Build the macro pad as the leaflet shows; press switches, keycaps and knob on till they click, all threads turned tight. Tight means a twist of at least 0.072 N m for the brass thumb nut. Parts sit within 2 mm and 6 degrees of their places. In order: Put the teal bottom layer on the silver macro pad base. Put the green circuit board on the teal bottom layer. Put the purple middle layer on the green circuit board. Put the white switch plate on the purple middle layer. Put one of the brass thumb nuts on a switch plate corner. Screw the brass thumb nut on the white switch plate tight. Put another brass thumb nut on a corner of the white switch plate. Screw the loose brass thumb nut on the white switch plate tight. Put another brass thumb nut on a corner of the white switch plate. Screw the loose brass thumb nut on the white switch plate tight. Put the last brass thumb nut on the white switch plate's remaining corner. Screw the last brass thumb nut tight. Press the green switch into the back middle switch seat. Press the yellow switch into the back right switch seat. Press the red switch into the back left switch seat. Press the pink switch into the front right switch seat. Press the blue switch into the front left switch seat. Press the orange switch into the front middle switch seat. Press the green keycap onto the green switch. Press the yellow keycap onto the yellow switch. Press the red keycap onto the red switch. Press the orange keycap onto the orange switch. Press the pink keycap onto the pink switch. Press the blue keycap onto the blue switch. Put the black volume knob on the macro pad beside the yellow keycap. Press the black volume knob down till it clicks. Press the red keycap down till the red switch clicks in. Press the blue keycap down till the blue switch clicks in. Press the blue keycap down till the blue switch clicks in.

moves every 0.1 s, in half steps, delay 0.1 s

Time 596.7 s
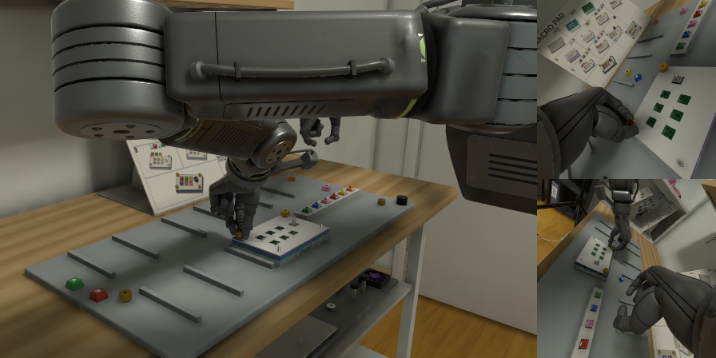C517 R527553480500600500415500448010t515523590i514556591m506536562r492534555l482533550e614491515 L491576431500600500544500410008t515472605i517450606m503453605r492466553l482466548e471507344

Lt496490497i501508498m503502499
Lt497489497i501508498
Lm502503498
Li500508498
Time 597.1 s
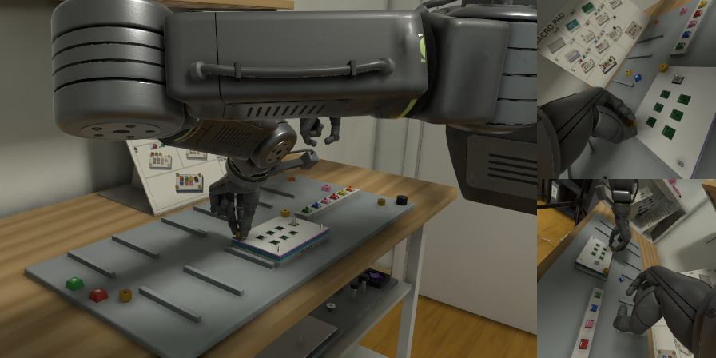C517 R527553480500600500415500448010t515523590i514556591m506536562r492534555l482533550e614491515 L491576431500600500544500410008t511472605i520453606m507450605r492466553l482466548e471507344

Lt499500500i502501500m501499500
Lt498503500i504499500m500496500
Lt498505500i504497500m499495500
Lt500504500i503497500m497496500
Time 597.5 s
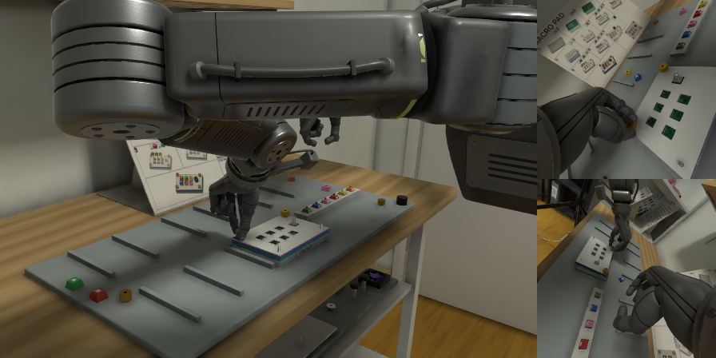C517 R526553480500600500415500447010t515523590i514556591m506536562r492534555l482533550e614491515 L491576431500600500544500410010t509473605i523454606m508448605r492466553l482466548e471507344

Lt504503500i499495500m495500500
Lt508501500i496494500m493503500
Lt509500500i494494500m494505500
Lt506497500i495497500m496505500
